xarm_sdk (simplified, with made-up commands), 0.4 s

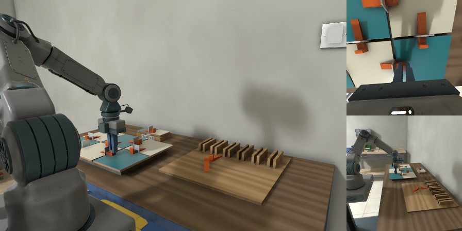R 428 260 882, 0 0 -100, 0 -100 0, 7. Base. Camera -131 -457 1202, 78 59 -21, 60 -80 -2
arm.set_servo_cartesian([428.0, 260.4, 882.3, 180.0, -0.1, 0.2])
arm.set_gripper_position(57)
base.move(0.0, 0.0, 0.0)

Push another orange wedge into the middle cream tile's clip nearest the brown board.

arm.set_servo_cartesian([427.3, 281.4, 870.3, 181.9, -0.1, 0.4])
arm.set_gripper_position(0)
